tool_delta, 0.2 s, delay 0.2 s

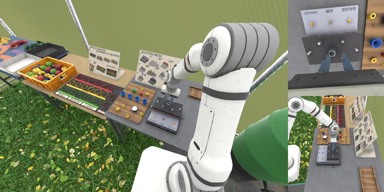R 172 600 464, 0 100 0, -92 0 40, 33. Base. Camera 737, 0 76 64, 100 0 0

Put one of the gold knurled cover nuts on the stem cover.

R458587501500500479510
